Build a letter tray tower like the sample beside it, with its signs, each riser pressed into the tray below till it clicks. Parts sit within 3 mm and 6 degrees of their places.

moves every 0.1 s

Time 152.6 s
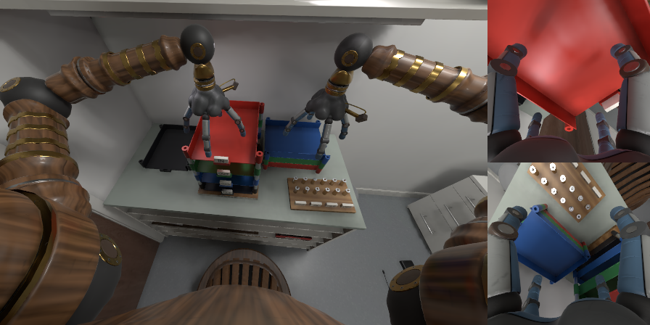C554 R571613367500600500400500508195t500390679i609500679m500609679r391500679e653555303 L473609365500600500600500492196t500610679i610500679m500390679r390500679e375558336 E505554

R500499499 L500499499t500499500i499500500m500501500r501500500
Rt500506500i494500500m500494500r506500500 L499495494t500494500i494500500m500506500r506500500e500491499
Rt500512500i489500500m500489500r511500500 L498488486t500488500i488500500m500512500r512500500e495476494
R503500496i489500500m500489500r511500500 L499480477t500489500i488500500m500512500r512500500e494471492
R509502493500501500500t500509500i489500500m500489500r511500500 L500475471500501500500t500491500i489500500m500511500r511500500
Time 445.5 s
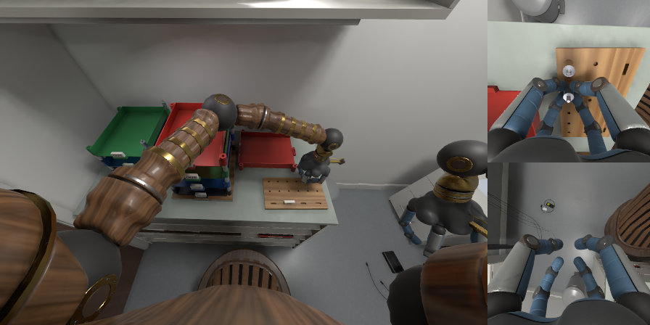C554 R639632271520585452438549561038t500471679i529500679m500529679r471500679e668534218 L581679355500600500571500430013t500516677i517500677m500483677r484500677e481577351 E505554

L498476499
L499467499
L498461499500500499500
L490459498
L479459497499500498500t500484491i477500486m500522487r521500488
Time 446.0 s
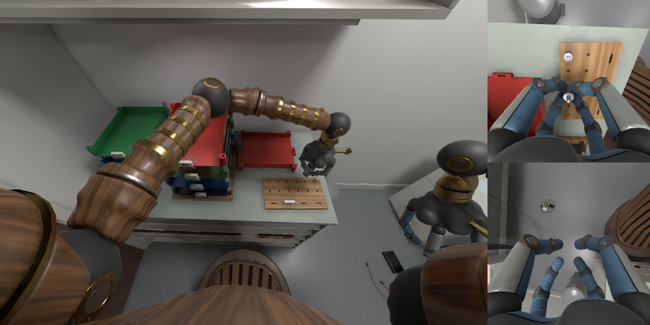C554 R639632271520585452438549561038t500471679i529500679m500529679r471500679e668534218 L578660355501600500571499430013t500516677i517500677m500483677r484500677e476567354 E505554

L467461496498500496500t500482489i474500483m500525484r524500485
L458466495498499496500t500480487i471500480m500528481r527500482
L454469494498499496500t500479486i470500479m500529480r528500481
L453470493498500496500
L453471493498500496500
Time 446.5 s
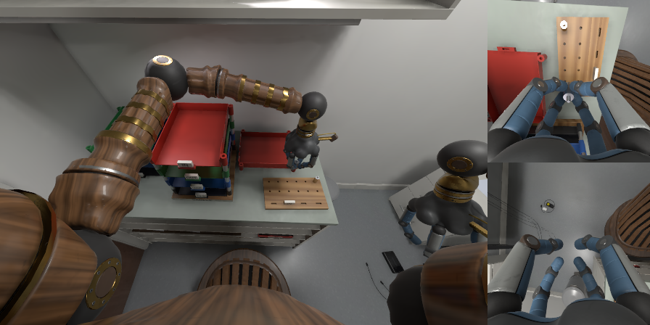C554 R639632271520585452438549561038t500471679i529500679m500529679r471500679e669534218 L556642351510599498571491430013t500516677i516500677m500483677r484500677e448556358 E505554

L453472494498500496500
L453472494498500497500
L452471494498500497500
L453470495498500497500
L454469495499500498500
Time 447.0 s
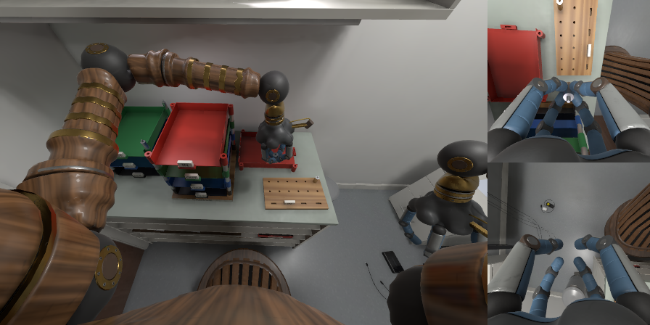C554 R640632271520585452438549561038t500471679i529500679m500529679r471500679e669534218 L531625349518598496570485431013t500516677i516500677m500483677r484500677e417548355 E505554

L455468495500500499500
L457467496500500499500
L457465496
L457465497500500500500
L457466498501501501500
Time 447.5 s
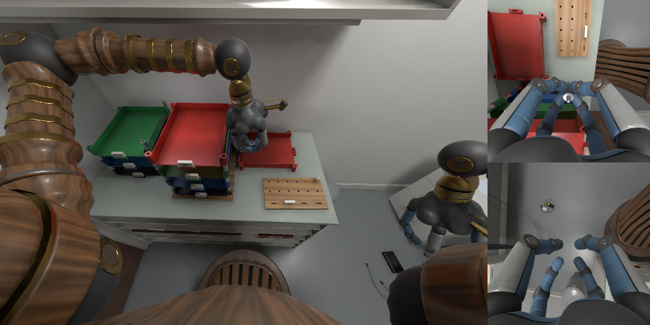C554 R640632271520585452438549561038t500471679i529500679m500529679r471500679e669534218 L507607347520598498570485430013t500516677i516500677m500483677r484500677e391539343 E505554

L456467498502501501500
L455469498502500501500
L453471499501500502500
L451474500501501502500
L450477501502501502500
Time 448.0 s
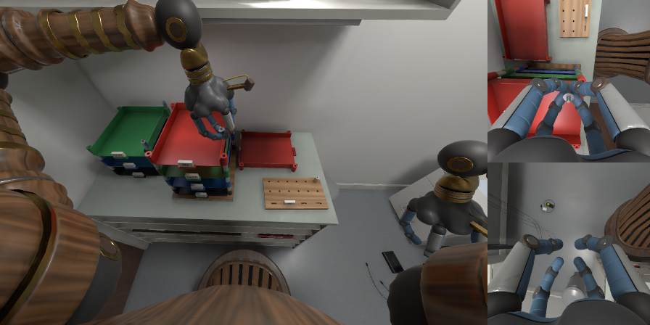C554 R640632271520585452438549561038t500471679i529500679m500529679r471500679e669534218 L482591346518598502569489429013t500516677i516500677m500483677r484500677e370533326 E505554

L448482501502501502500
L447486502502501502500
L446491502501501502500
L445495503501501502500
L445499504501501502500
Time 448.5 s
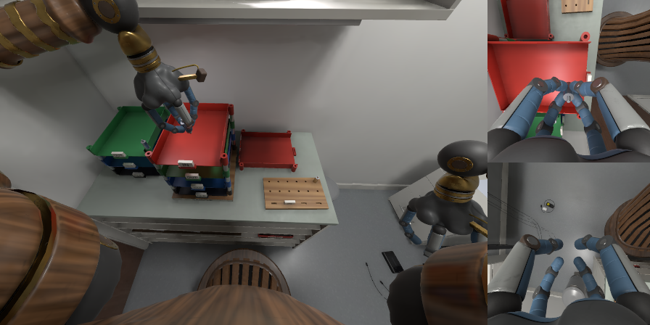C554 R640632271520585452438549561038t500471679i529500679m500529679r471500679e670534218 L453586348515599505568493427013t500516677i516500677m500483677r484500677e351538305 E505554

L445501504501501502500
L445504504501501502500
L445507505501501502500
L446509505501501502500
L446511506501501503500i470501479r528501481
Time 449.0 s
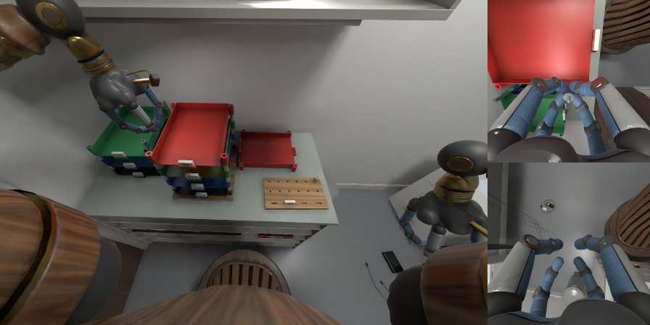C554 R640632271520585452438549561038t500471679i529500679m500529679r471500679e670534219 L423589350513599507566496425013t500516677i516500677m500483677r484500677e338550284 E505554

L447513507501501503500
L448515507
L448517508500500502500
L448518508500501503500
L449519509
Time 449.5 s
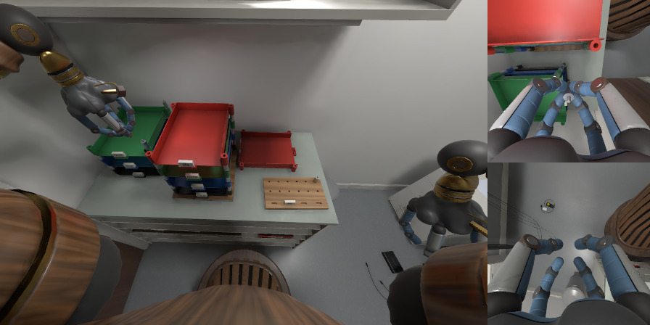C554 R640632272520585452438549561038t500471679i529500679m500529679r471500679e670534219 L394598355510599507565499424013t500516677i516500677m500483677r484500677e333561269 E505554

L450520510501500502500
L450521510500500503500
L451521510500500503500
L451521511500500503500
L451521512499500503500
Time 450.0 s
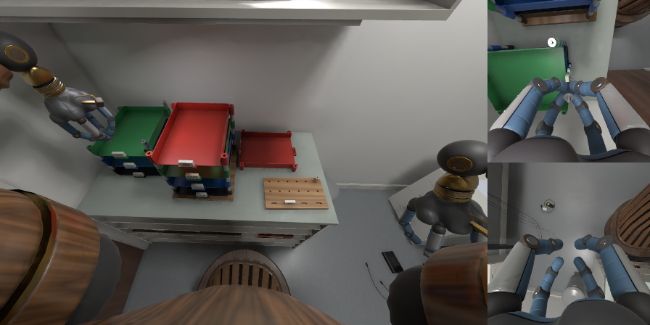C553 R640632272520585452438549561038t500471679i529500679m500529679r471500679e670534219 L367610360506600506565500424013t500516677i516500677m500483677r484500677e332568261 E505554

L451521512499500503500
L451521512499500503500
L451520512499499503500
L451518512499499503500
L452516511499500503500
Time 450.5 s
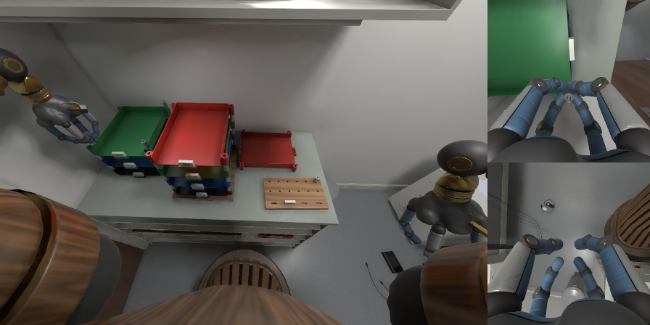C554 R640632272520585452438549561038t500471679i529500679m500529679r471500679e670534219 L340621367503600502565500424013t500516677i516500677m500483677r484500677e333570263 E505554

L455513510499500503500
L465509508499500502500
L477506505499500502500
L488503502
hold
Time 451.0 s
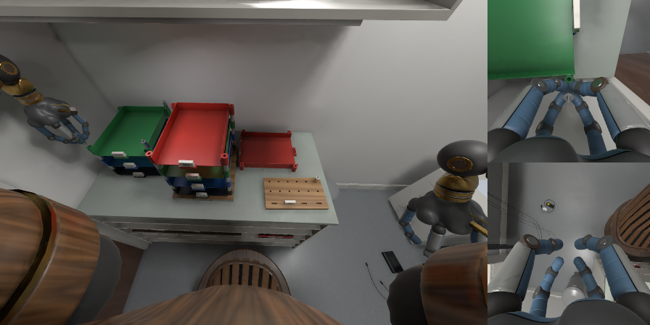C554 R640632271520585452438549561038t500471679i529500679m500529679r471500679e670534219 L326625370501600500565499424013t500516677i516500677m500483677r484500677e333569267 E505554

Lt500481487i473501482m501526483r525502484
Lt500485491i479501488m501520489r518502490
hold
hold
L502499499m501520488r519502489
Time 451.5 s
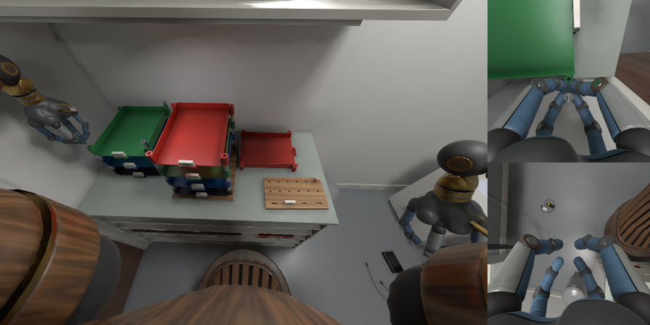C554 R640632271520585452438549561038t500471679i529500679m500529679r471500679e670534219 L326625370500600500565500424013t500516678i517500678m500483678r484500677e333569267 E505554

L503499499
hold
hold
hold
L501500499500499500500
L502501498
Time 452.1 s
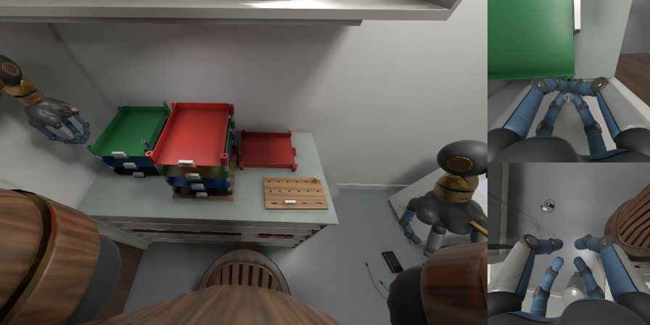C554 R640632271520585452438549561038t500471679i529500679m500529679r471500679e670534219 L327625370500600500565500424013t500516678i517500678m500483678r484500677e333569267 E505554

L502505498
L501510499
L500512499e501511503
L500512499
L500513499
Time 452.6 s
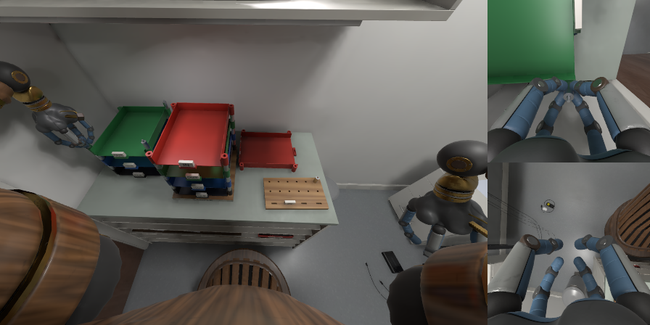C554 R640632271520585452438549561038t500471679i529500679m500529679r471500679e670534219 L327631370501600500566500424013t500516678i517500678m500484677r484501677e333573267 E505554

L501513499
L501513499t500483490i475500484m500524485r524499485
Lt500481488i472500481m500527482r526499482
Lt500479486i469500478m500530479r529500479
Lr529500480
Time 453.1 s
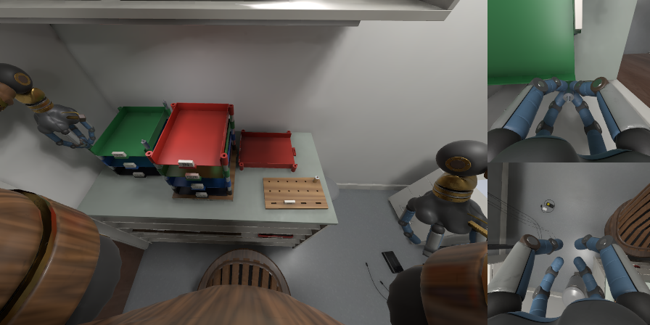C553 R640633272520585452438549561038t500471679i529500679m500529679r471500679e670534220 L326631371500600501566501424012t500516677i516500677m500484677r484500676e333574267 E505554

Lt500484491i476500485m500523486r522500486
L499507499t500495497i492500496m500508496r508500496
L499503499t500501500i501500500m500499500r500500501
L500502499t500501500i501500500m500499500r499500500
L500500499t500501500i502500500m500498500r498500500
L500490499t500502500i502500500m500498500r498500499
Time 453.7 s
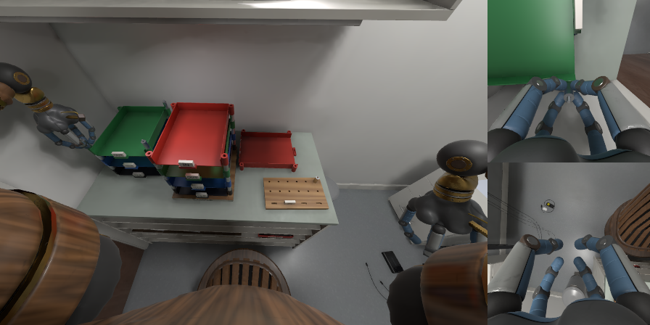C554 R640632272520585452438549561038t500471679i529500679m500529679r471500679e670534219 L327631370501600500566500424018t500519678i519500678m500481677r481500677e334574267 E505554

L500476499t500506500i506500500m500494500r494500500
L501466499t500511500i510500500m500491501r490500501
L504463498i509500501m500491502
L516474494
L529489490501501499500t500501501m500496501r497500501
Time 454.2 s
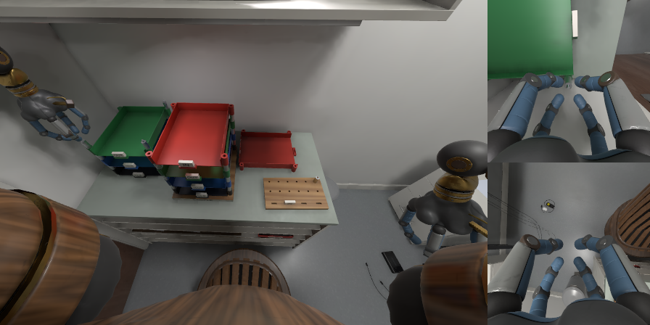C554 R640632271520585452438549561038t500471679i529500679m500529679r471500679e670534219 L331616369500600501565500424039t500530678i528500678m500472679r472500678e333565267 E505554

L541502487502501499500
L548509486502501499500i501500500e499517490
L552511486502501498500e499517491
L553509487e500513496
L553504487501501498500
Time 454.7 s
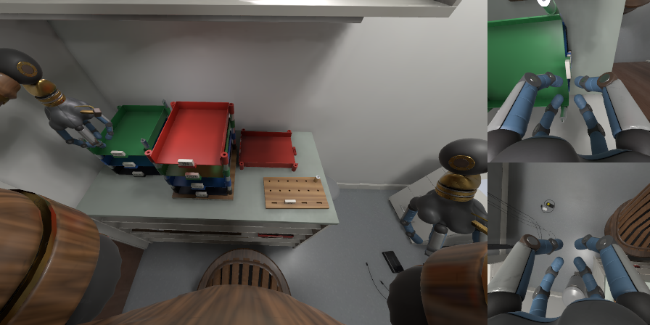C554 R640631272520585452438549561038t500471679i529500679m500529679r471500679e670534219 L359620362502600504564502423040t500529679i529500679m500470679r471500678e332571261 E505554

L554497488
L553491489500500498500
L552484490500500498500
L550478492e501479515
L548474493500500498500e503464517
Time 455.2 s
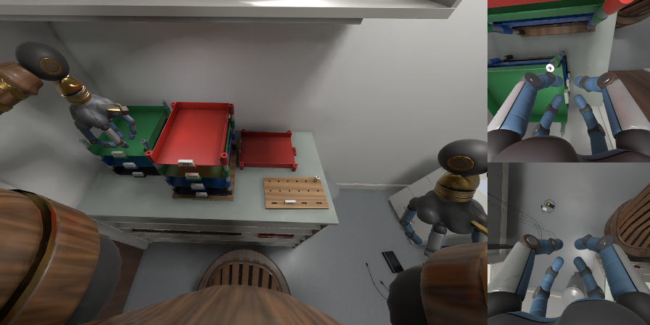C554 R640632272520585452438549561038t500471679i529500679m500529679r471500679e670534219 L387612358503600506564503423040t500529679i529500679m500470679r471500678e333567265 E505554

L547471494e505466521
L546469495
L546469496499500498500
L546470496
L547471496499499498500
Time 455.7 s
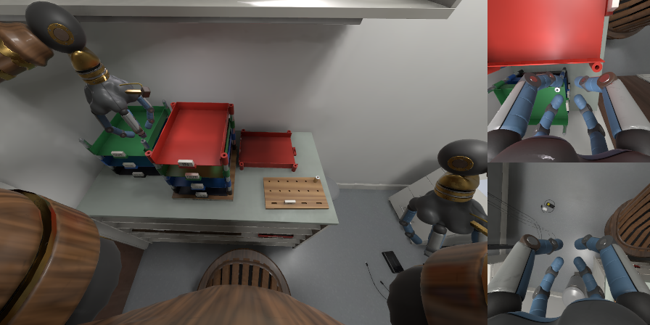C554 R640632272520585452438549561038t500471679i529500679m500529679r471500679e670534219 L412596355504600505565501424040t500529679i529500679m500470679r471500678e337550279 E505554

L548472496
L549475497
L551479497499499498500
L552484496
L552489496500499498500
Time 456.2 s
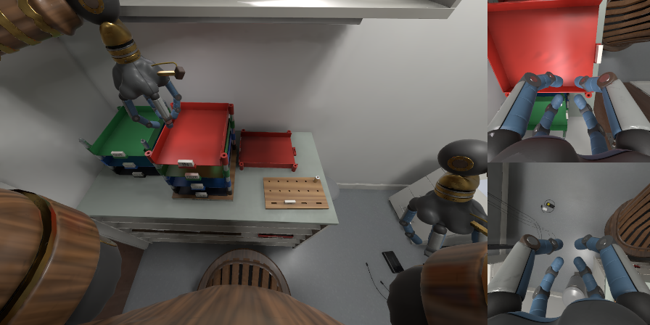C554 R640632271520585452438549561038t500471679i529500679m500529679r471500679e670534219 L440584354505600504566499425040t500529679i529500679m500470679r471500678e347537298 E505554

L553495497500498497500
L554501496500498497500
L553506497501499497500e530498539
L552510497501499497500e533503540
L552514497500498497500
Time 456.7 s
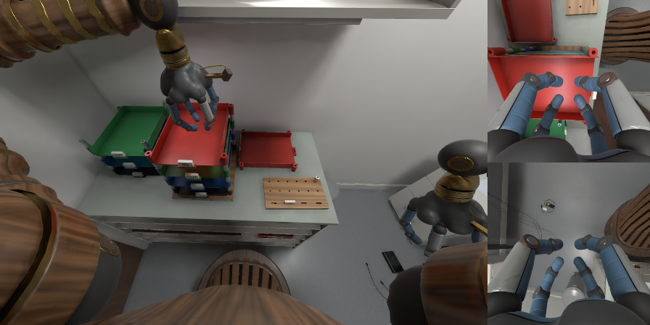C554 R640632271520585452438549561038t500471679i529500679m500529679r471500679e669534218 L470587353509600505569497427040t500529679i529500679m500470679r471500678e363532319 E505554

L551517497
L549519497501499498500
L549521497501499498500
L548523497500498498500
L547524498
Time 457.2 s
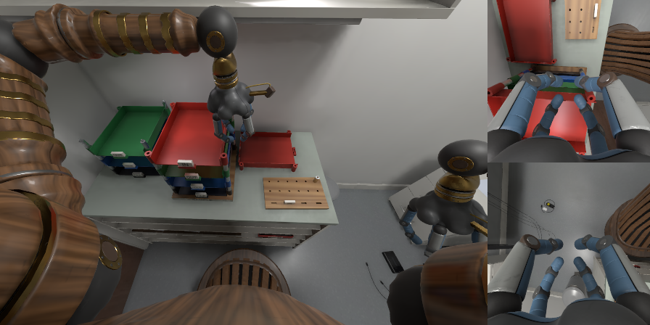C554 R640632271520585452438549561038t500471679i529500679m500529679r471500679e669534218 L498599352510599505571496430040t500529679i529500679m500470679r471500678e385532337 E505554

L546526499501499498500
L546527499
L545528499500499499500
L545529499
L545530500500500500500
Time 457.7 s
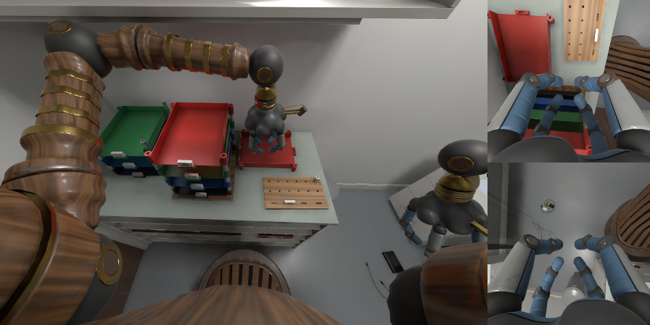C554 R640632271520585452438549561038t500471679i529500679m500529679r471500679e669534218 L524615352510599504572496431040t500529679i529500679m500470679r471500678e410537351 E505554

L544530500499500500500
L543530500499499500500
L543531501499500501500
L543532501499500501500
L543533502500500501500
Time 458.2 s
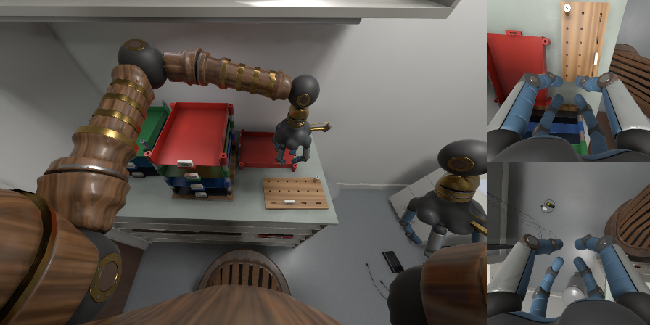C554 R640632271520585452438549561038t500471679i529500679m500529679r471500679e669533218 L548632352507600501573496431040t500529679i529500679m500470679r471500678e437547358 E505554

L543532502500501502500
L543533502499501502500
L542533502499501501500
L542533502500501501500
L542533502501501501500
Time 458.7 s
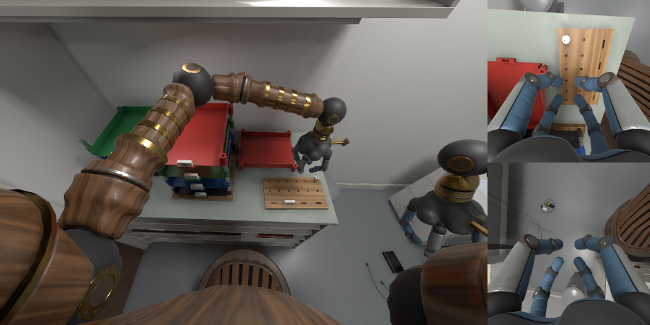C554 R639632271520585452438549561038t500471679i529500679m500529679r471500679e669533218 L573651353502600498572497430040t500529679i529500679m500470679r471500678e465559356 E505554

L542532502501500501500
L540531502501500501500
L537529501501501500500
L527522501
L517514501
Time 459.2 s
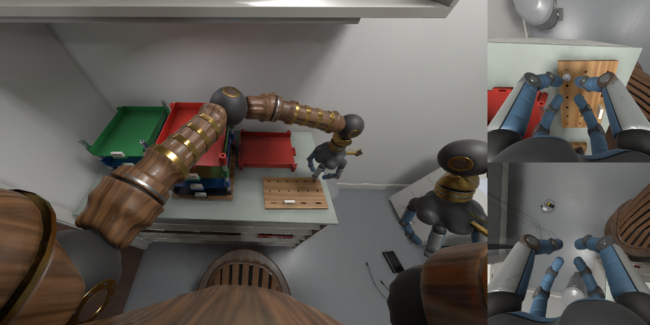C554 R639632271520585452438549561038t500471679i529500679m500529679r471500679e668533218 L592665354500600498571499430040t500529679i529500679m500470679r471500678e489570349 E505554

L507507501
L501502500
hold
L499499499501500500500
hold
